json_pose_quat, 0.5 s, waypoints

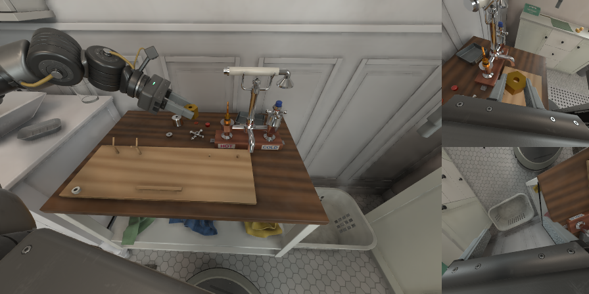R 471 -360 271, 0 0 -100, 0 100 0, 110. L 479 216 227, 27 -81 -53, -95 -31 0, 36. Base. Head 16 44. Camera 128 23 459, 69 20 -70, 28 -96 0
{"right": {"position": [0.471, -0.360, 0.271], "rotation": [0.002, 0.000, 1.000, 0.002], "gripper": 0.110}, "left": {"position": [0.479, 0.216, 0.227], "rotation": [0.284, 0.707, -0.513, 0.394], "gripper": 0.036}, "base": [0.000, 0.000, 0.000], "head": [0.279, 0.771]}

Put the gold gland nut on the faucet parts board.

{"right": {"position": [0.472, -0.360, 0.271]}, "left": {"position": [0.459, 0.231, 0.092], "rotation": [0.285, 0.708, -0.513, 0.393], "gripper": 0.021}, "base": [0.000, 0.000, -0.001]}
